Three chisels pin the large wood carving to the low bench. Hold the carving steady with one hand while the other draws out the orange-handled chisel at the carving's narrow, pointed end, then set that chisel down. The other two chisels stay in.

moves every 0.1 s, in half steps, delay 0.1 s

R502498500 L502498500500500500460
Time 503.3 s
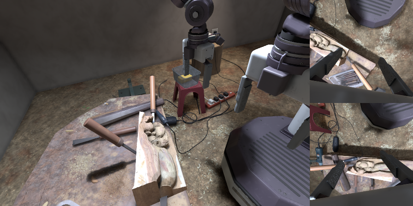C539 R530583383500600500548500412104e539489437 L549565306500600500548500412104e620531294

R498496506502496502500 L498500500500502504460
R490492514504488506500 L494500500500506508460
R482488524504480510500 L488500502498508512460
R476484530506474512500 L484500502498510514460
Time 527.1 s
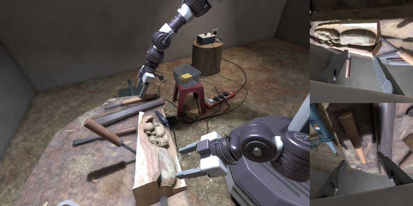C539 R464627435452587492525505403095e545522452 L507617317425564517478500403081e620579273

R520470488 L516490496
R514482492 L512494498
hold
hold
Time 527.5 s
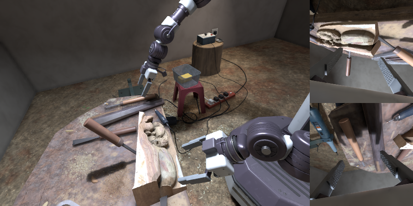C539 R467623433452587492525505403104e546517454 L510615316425564517478500403104e622580272

hold
hold
hold
hold
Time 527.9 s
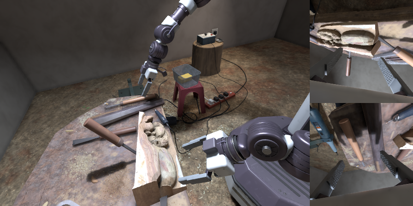C539 R468623433452587492525505403104e546517454 L510615316425564517478500403104e622579272

hold
hold
hold
hold
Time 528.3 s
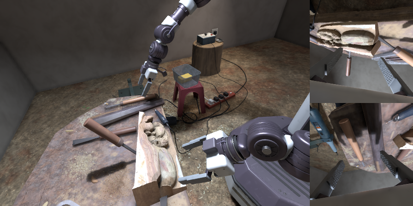C539 R468623433452587492525505403104e546517454 L510615316425564517478500403104e622579272

done
